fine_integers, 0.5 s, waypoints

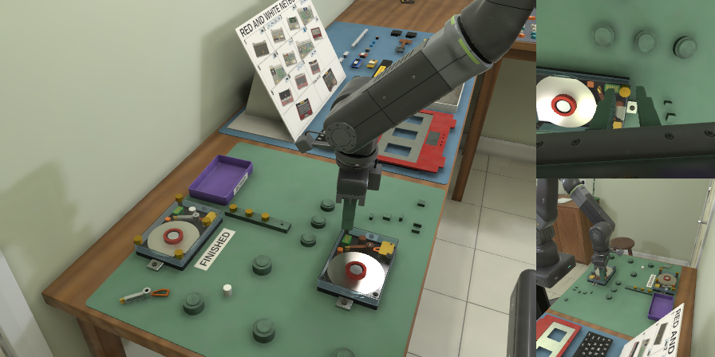R 470 -69 54, 0 0 -100, 22 -98 0, 25. Base. Camera 320 574 616, 35 -73 -59, -91 -42 -2
47019,-6879,5390,31204,3506,62,2512,0,0,0

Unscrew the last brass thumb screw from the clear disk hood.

47041,-6827,4218,31214,3451,12,2511,-20,12,-1
